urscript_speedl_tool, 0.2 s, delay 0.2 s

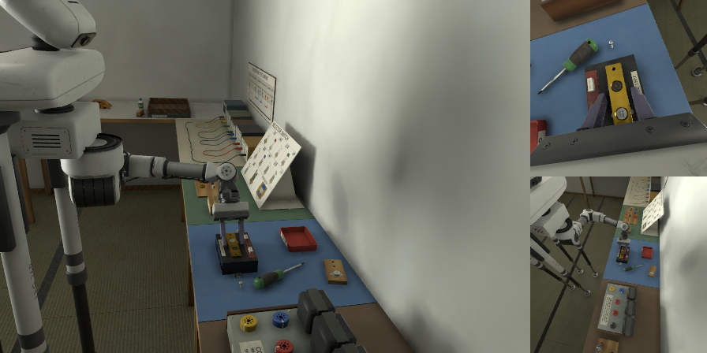R -57 649 1073, 16 76 -63, -97 2 -22, 44. Base. Camera 709, 2 37 93, 100 -7 0

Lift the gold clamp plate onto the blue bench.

speedl(in_tool([0.002, 0.000, -0.002, -0.01, -0.01, 0.01]), a=5)
rq_move(255)
set_base([0.000, 0.000, 0.00])
